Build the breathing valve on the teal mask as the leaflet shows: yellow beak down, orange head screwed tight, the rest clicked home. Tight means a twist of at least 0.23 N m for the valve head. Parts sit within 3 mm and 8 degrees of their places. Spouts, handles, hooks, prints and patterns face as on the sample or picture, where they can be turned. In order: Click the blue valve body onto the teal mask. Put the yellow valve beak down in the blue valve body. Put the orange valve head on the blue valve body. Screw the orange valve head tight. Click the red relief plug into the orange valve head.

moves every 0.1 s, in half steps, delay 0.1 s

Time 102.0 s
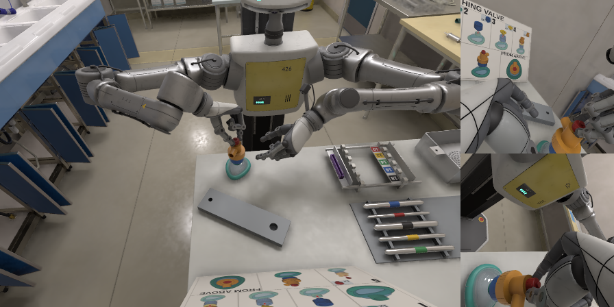C547 R497624380531590469571500570004t516537633i517566635m507548568r489547560e393593413 L517629375418554518521500598040t512488634i516411635m507453580r489457571e650597390

R503490504t505541478
R503488504t505541478
R501488504t505541478
R501492504t505541478
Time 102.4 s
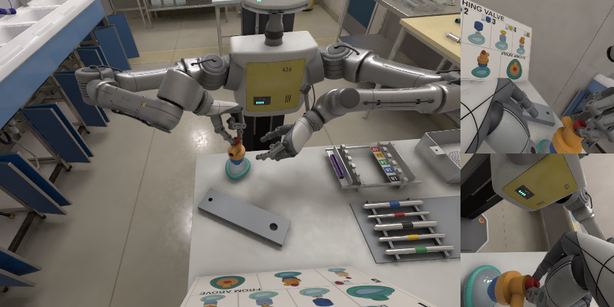C547 R497623380530590470571500571004t516537633i517566635m507548568r489547560e393592413 L517629375418554518521500598040t512488634i516411635m507453580r489457571e650597390

Rt505541478
Rt505541478
Rt505541478
Rt504532486i507467485
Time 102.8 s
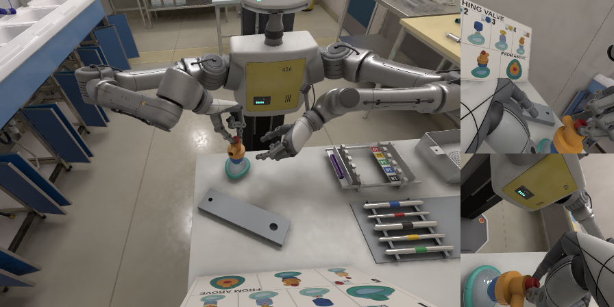C547 R497622380530590470571500571004t516537633i517566635m507548568r489547560e393592413 L517629375418554518522500598040t512488634i516411635m507453580r489457571e650597390

R501502504t501511496i502488496
R501506504t500499500i500501500
R502506502
R502504502
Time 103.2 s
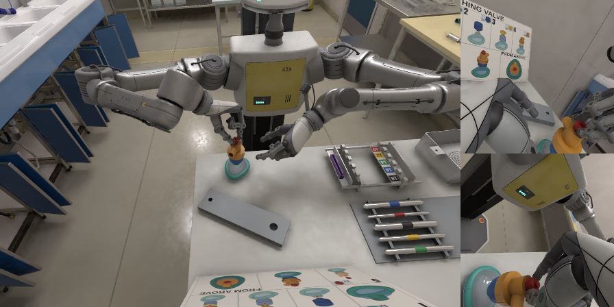C547 R497624380530590470571500571007t516535634i517568635m507548568r489547560e393592414 L517629375418554518522500598040t512488634i516411635m507453580r489457571e650597390

Rt500500499i500501500
Rt500498500i500503500
Rt499493500i500507500m500499503r500499503
Rt498489500i500508500m500497505r500497506
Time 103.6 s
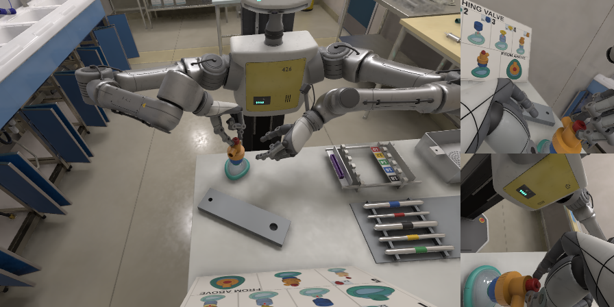C547 R497624380530590469571500571009t516533633i517569635m507548568r489547560e393592414 L517629375418554518522500598040t512488634i516411635m507453580r489457571e650597390

Rt498490500m500498508r500497507
R500492502t500497500i500501500m500500507r500498507
R500484502t500498501i500503500m500501506
R499464506t499496500i499507500r500500503
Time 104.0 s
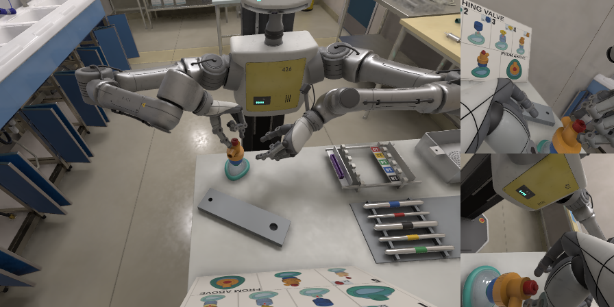C547 R497623380530590470571500571022t514523633i517577635m507546577r489543569e393592414 L517629375418554518522500598040t512488634i516411635m507453580r489457571e650597390

R494440511t499492500i500510500
R489426516t499490500i500510500
R485426519t499493500i500506500
R487444517m500500501
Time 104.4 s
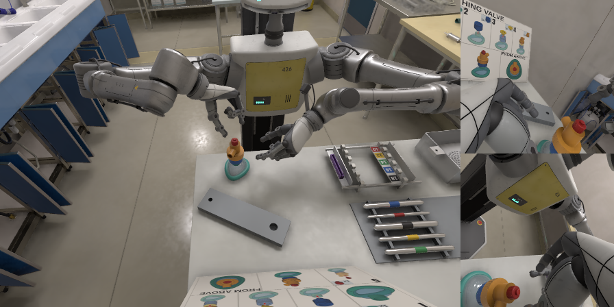C547 R495610382530590469571500570037t513514634i516588635m507547580r489543571e393588415 L517629375418554518522500598040t512488634i516411635m507453580r489457571e650597390

R494470509
R499488504
hold
hold
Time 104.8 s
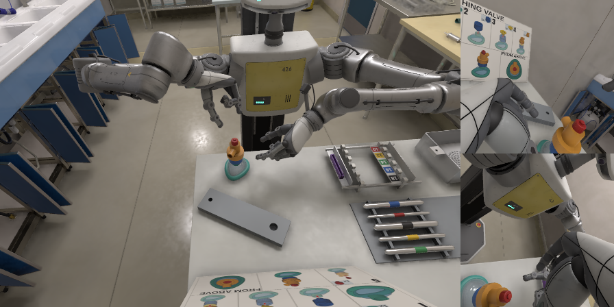C547 R493605384530590469571500571040t512512634i516589635m507547580r489543571e393586417 L517629375418554518522500598040t512488634i516411635m507453580r489457571e650597390

hold
hold
hold
hold
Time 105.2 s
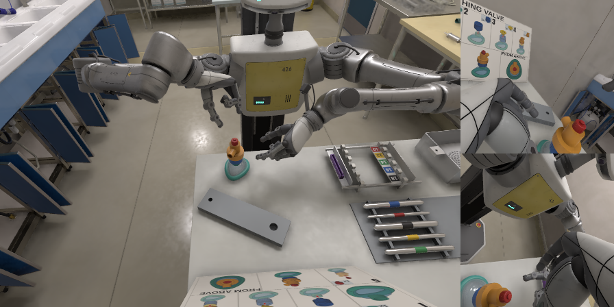C547 R493605384530590470571500571040t512512634i516589635m507547580r489543571e393586417 L517629375418554518522500598040t512488634i516411635m507453580r489457571e650597390

hold
hold
hold
hold
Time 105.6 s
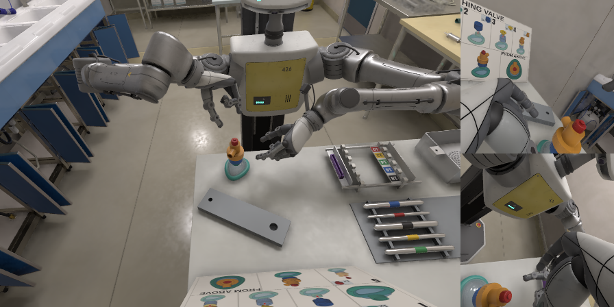C547 R493605384530590470571500571040t512512634i516589635m507547580r489543571e393586417 L517629375418554518522500598040t512488634i516411635m507453580r489457571e650597390

done
